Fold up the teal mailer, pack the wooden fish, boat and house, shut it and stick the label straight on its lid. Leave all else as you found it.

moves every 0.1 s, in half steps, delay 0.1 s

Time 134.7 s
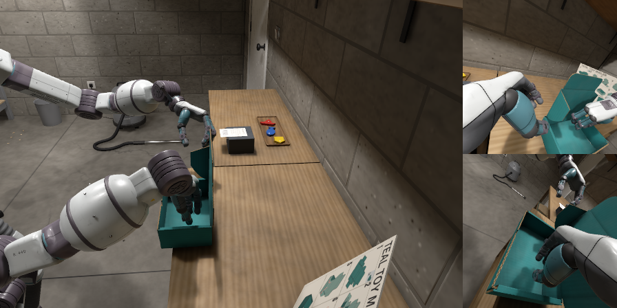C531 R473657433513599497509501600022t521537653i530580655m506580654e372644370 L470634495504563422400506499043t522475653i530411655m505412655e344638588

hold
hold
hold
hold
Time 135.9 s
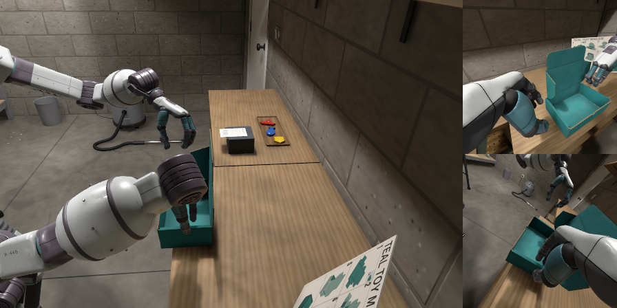C531 R474648413504600501491499600022t521537653i529579655m506580654e377633363 L453636489506590458402512513041t522473653i530411655m505412655e348630592

L471504425538506489500
L470508424538506489500
L471510425537508488500e555488447
L481512426534510491500e557484445
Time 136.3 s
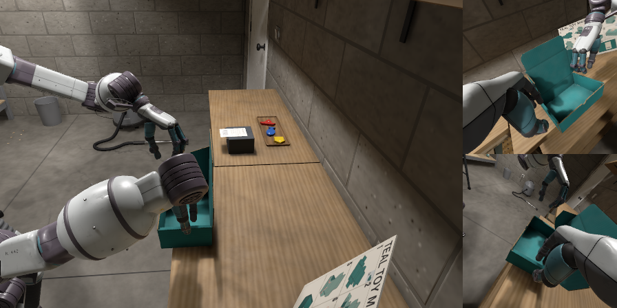C531 R474648413504600501492500600022t521537653i529579655m506580654e378633363 L447638475513598483403516520041t522473653i530411655m505412655e359629581

L514522425526520495500
L548532421517532500500
L565540421512538504500
L568540421510538503500
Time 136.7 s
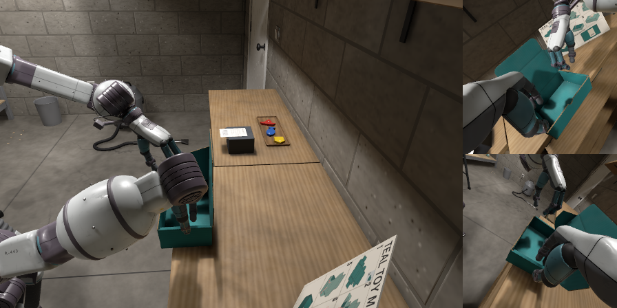C531 R474648413504600500492500600022t521537653i529579655m506580654e378633363 L452643459514599499409514539040t522473653i530411655m505412655e371626568

L564548433507534500500
L560560447504526501500e526494452
L555578474502514501500e510508467
L546588495498506499500e496522479
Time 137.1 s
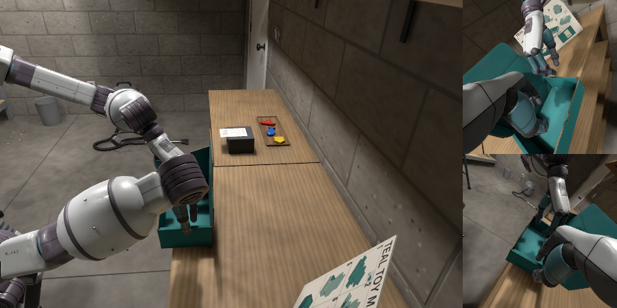C531 R474648413504600500492500600022t521537653i529579655m506580654e378633363 L465654446513599503419509559040t522472653i530411655m505412655e377624557

L528566506
hold
hold
hold
